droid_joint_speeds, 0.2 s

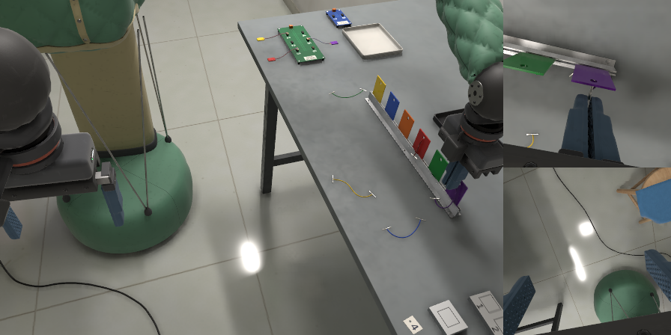R joints 94 9 -79 72 -90 101 -117, 872 133 258, 0 0 -100, 0 -100 0, 110. L joints -51 113 31 80 108 -71 -82, 754 759 83, 0 0 -100, 99 11 0, 2. Torso joints 584. Camera 1208 295 695, -66 12 -74, 17 99 2

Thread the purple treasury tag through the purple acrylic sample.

[0.00, 0.00, 0.00, 0.00, 0.00, 0.00, 0.00, 0.00, 0.00, -0.01, 0.00, -0.03, 0.00, -0.01, -0.03, 0.96, 0.000]
